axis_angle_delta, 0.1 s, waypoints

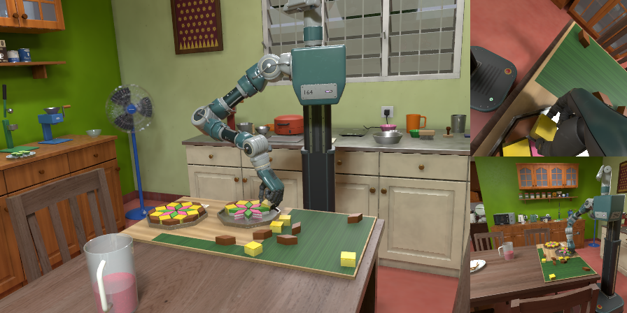R 297 -161 799, -7 -33 -94, 19 92 -34, 20, tips 15 21 124, 15 69 125, 6 43 71, -10 40 63, -21 39 57. Base. Camera 1658 109 1302, -94 -27 -22, -26 96 -6

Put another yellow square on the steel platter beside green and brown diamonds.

position: 0.0 0.0 0.0; rotation: -0.35 -0.65 -0.67 0.4; gripper: 1.8; thumb: 0.0 0.2 0.1; index: 0.0 -0.2 0.0; middle: 0.0 0.0 0.1; ring: 0.0 0.0 0.0; little: -0.1 0.0 0.1
base: 0.0 0.1 0.0
